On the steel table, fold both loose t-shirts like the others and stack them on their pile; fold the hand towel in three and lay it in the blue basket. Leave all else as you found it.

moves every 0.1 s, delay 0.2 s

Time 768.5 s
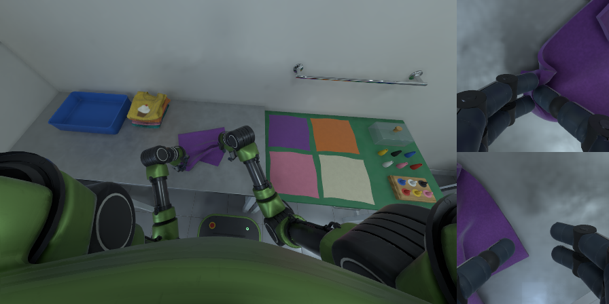C561 R496676341500600500568500427031t500475646i512524647m488524647e542655257 L438689332500600500561500579000t500509645i512496647m488496647e444655236 E505562

R489505498 L501500499500518500500
R491504498500501500500 L501499499500515500500
R495502498 L500499499500510500500
L500499499
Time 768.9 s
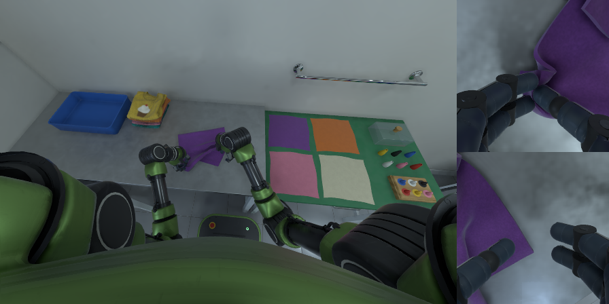C561 R492678341500600500568500426031t500475646i512524647m488524647e542655257 L438689332500600500574500567000t500509645i512496647m488496647e444656239 E505562

hold
hold
hold
R501499499 L502499499
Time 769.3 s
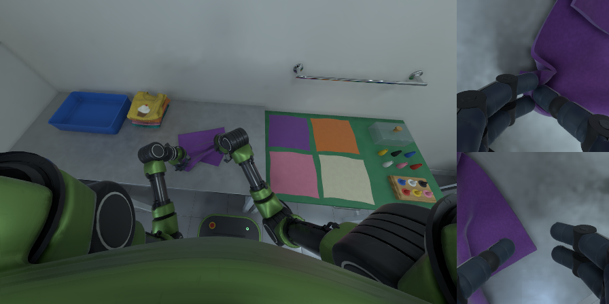C561 R491679340500600500567500426031t500475646i512524647m488524647e541655257 L438689332500600500580500560000t500509645i512496647m488496647e444656240 E505562

R503499499 L503499499 B500501501
R504500499 L504499499 B500502502
R506500498500501500500 L505500499 B500503502
R507500498 L507500500 B501504503
R509499498 L508500500500501500500 B501505504
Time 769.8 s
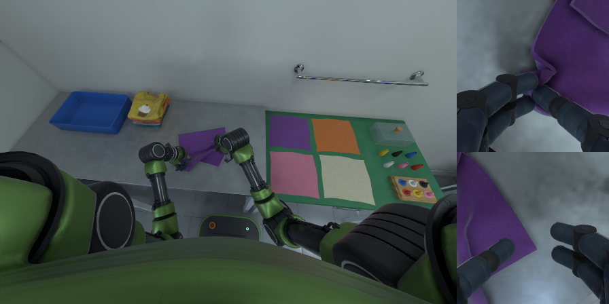C561 R492679340500600500567500426031t500475646i512524647m488524647e542655257 L439689332500600500580500560000t500509645i512496647m488496647e444656240 E505562

R510499498500501500500 L510500500 B501505504
R512499498 L511499500500502500500 B500506505
R514499497500502500500 L514499499 B500507506
R515499497 L515499499 B501508506
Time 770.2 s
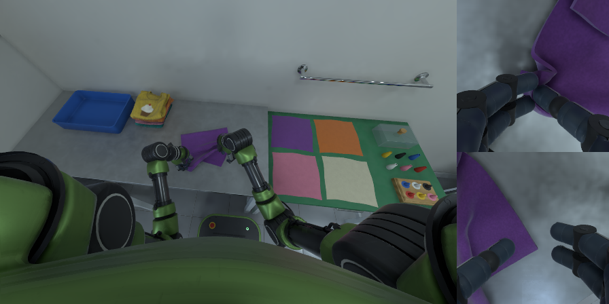C561 R495679340500600500566500425031t500475646i512524647m488524647e543656255 L442689332500600500581500559000t500509645i512496647m488496647e443656239 E505562

R517500497500502500500 L516500500500501499500 B501508506
R518500497500502500500 L517500501500502499500 B501509507
R520500497500502500500 L519499501 B501510508
R521499496500502500500 L521499500500502500500 B501510509
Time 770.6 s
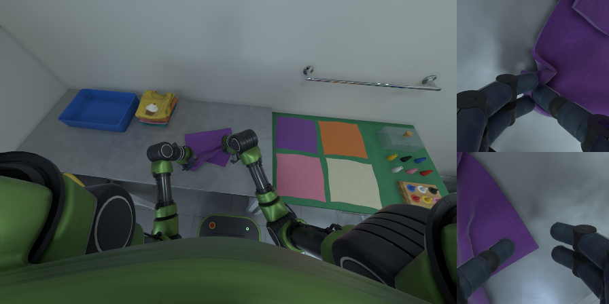C561 R501679339500600500564500424031t500475646i512524647m488524647e545656253 L448689332500600500582500558000t500509645i512496647m488496647e442656239 E505562

R522499496500502500500 L522499500500503500500 B501511509
R524500495500502500500 L523499499 B501512510
R525500495500502500500 L524499499501503500500 B501512510
R526500495500503499500 L525500499 B501512510
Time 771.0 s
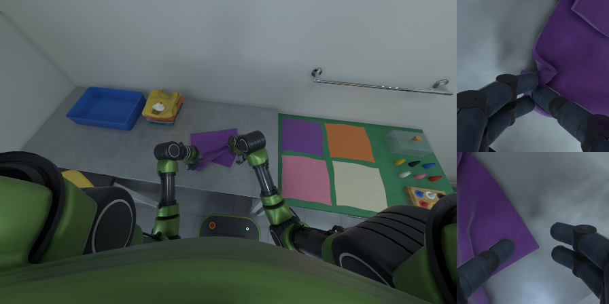C561 R508679338499600500563500422031t500475646i512524647m488524647e547657250 L455689332500600500583500555000t500509645i512496647m488496647e440656239 E505562

R527499494 L526500499500503500500 B501513511
R528499494500503500500 L527500499500503499500 B501514512
R528500493500503500500 L528499499500503499500 B502515512
R529499493500503500500 L529499499500503499500 B502515512
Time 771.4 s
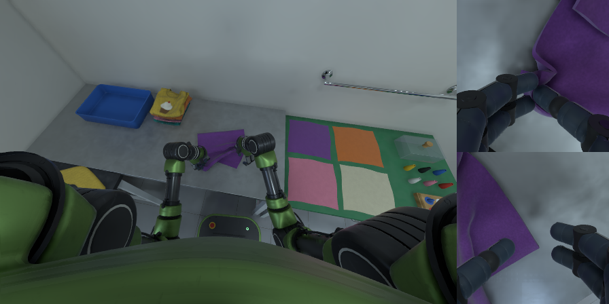C561 R517679336500600500560500420031t500475646i512524647m488524647e549657246 L464689332500600500585500553000t500509645i512496647m488496647e439656240 E505562

R530500493500503499500 L530499499500503500500 B501515512
R532500492500503499500 L531499498500503500500 B501516513
R532499491500503500500 L532499497500503500500 B502516513
R532499491500503500500 L532500497500504499500 B502516513
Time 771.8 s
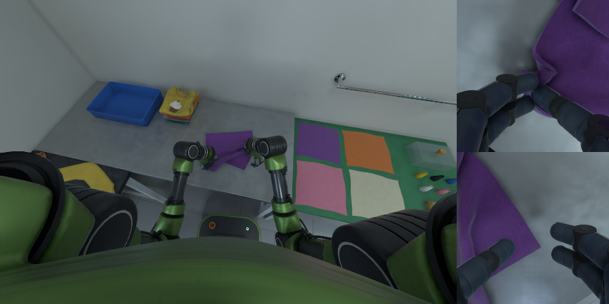C561 R527679334500600500557500418031t500475646i512524647m488524647e550657241 L474689332499600500587501550000t500509645i512496647m488496647e437656242 E505562

R533499492500504500500 L532500497500504499500 B501517513
R533500490500504499500 L533499496500504499500 B501517514
R533500489500504499500 L533499495501503500500 B502517514
R533499489500503499500 L534499495501503500500 B502517514
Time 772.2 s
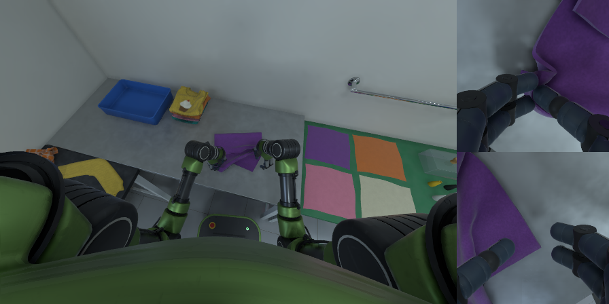C561 R537679331499600500554500416031t500475646i512524647m488524647e551657237 L483689331500600500589500546000t500509645i512496647m488496647e438657245 E505562

R534500489500503500500 L534500496500503500500 B501518514
R534499489500503500500 L534499496500504499500 B501518514
R534499488500504500500 L534499494500504499500 B502517514
R534499487500504499500 L534499494500504499500 B502517515
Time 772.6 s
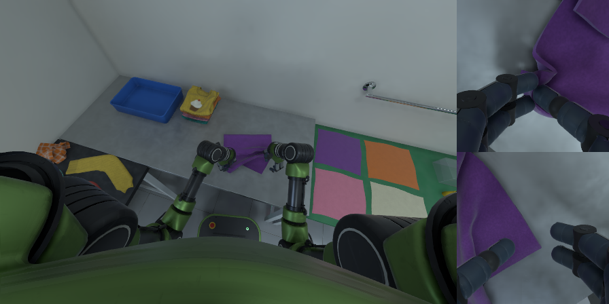C561 R548679327499600500551500414031t500475646i512524647m488524647e550657233 L495689329499600500590501543000t500509645i512496647m488496647e439657249 E505562

R535500487500504499500 L534500494500503500500 B501518515
R534500487500503499500 L534500494500503500500 B501518514
R532499486500503500500 L533499493500503500500 B502517514
R532499487500503500500 L533499493500504499500 B502517514
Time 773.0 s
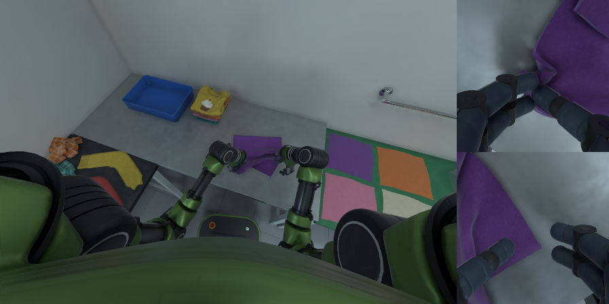C561 R562679322500600500546500411031t500475646i512524647m488524647e547656231 L508689327500600500592500539000t500509645i512496647m488496647e441657255 E505562

R532500487500504500500 L533499493500504499500 B502517514
R532500486500504499500 L532500492500504499500 B501517513
R531500485500504499500 L531499492500503500500 B501516513
R530499485500503499500 L531499491500503500500 B501516513
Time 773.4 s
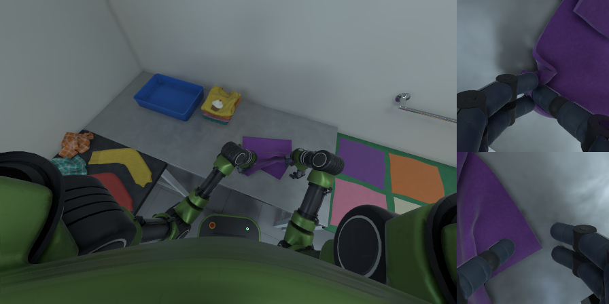C561 R573679318499600500543501410031t500475646i512524647m488524647e545656231 L520689325500600500594500535000t500509645i512496647m488496647e445657259 E505562

R529499486500503500500 L531499491500503500500 B502516513
R529499487499503500500 L529500492500503499500 B502515513
R528500487499503500500 L528499492500503499500 B502515512
R527500486500503499500 L528499492500503499500 B501515512
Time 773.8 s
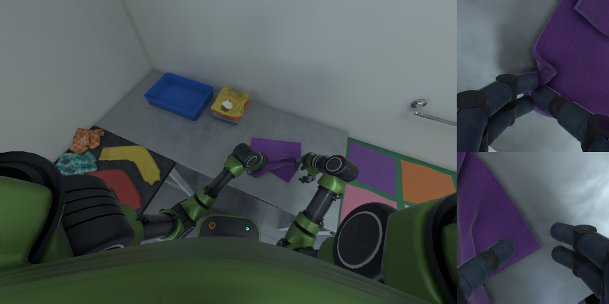C561 R583679313499600500539501408031t500475646i512524647m488524647e544656233 L530689322500600500595500531000t500509645i512496647m488496647e451656262 E505562

R525499486500503499500 L527499491500503500500 B501514512
R524499486500503499500 L525499491500503500500 B501513511
R524499487 L524499491500503500500 B501513510
R523500487500502500500 L523500492500503500500 B501513510
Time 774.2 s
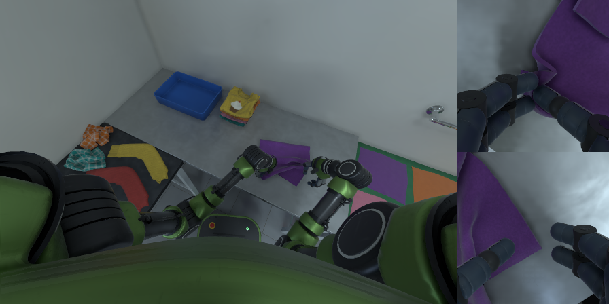C561 R592679308500600500536500407031t500475646i512524647m488524647e544657235 L540689319500600500596500528000t500509645i512496647m488496647e456655265 E505562

R521499487500502500500 L522500492500503499500 B501512510
R520499488500503500500 L521499492 B501511509
R519499489 L520499492500502499500 B501510509
R518499489499502499500 L519499493500502500500 B501510508
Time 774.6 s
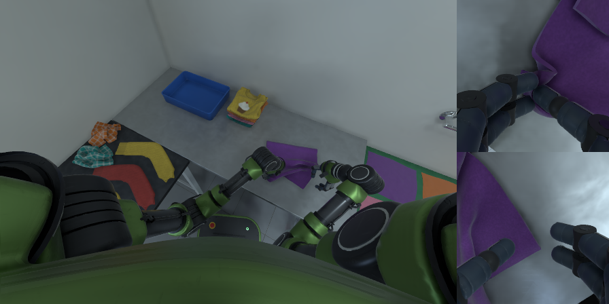C561 R600679304499600501534501406031t500475646i512524647m488524647e545657237 L548689316500600500597500525000t500509645i512496647m488496647e460654266 E505562

R516499490499502499500 L517500494500502500500 B501510508
R514499490500502500500 L515499494500502500500 B501509507
R513499491500502500500 L513499494 B501507506
R512499492 L512499494500502500500 B501507506
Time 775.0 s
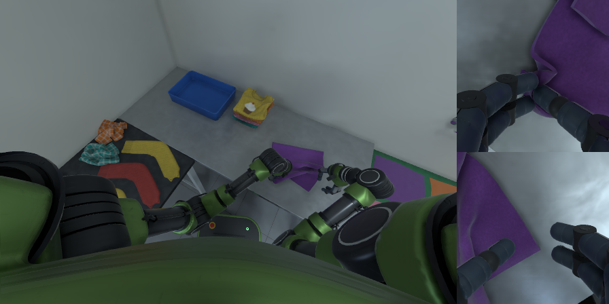C561 R605679301500600500532500405031t500475646i512524647m488524647e546657238 L553689314500600500597500523000t500509645i512496647m488496647e464653267 E505562

R511499492500501500500 L512499494 B501506505
R509499493500501500500 L510499495 B501506504
R507499494 L508499496501501499500 B500505504
R506499495 L507499497 B500504504
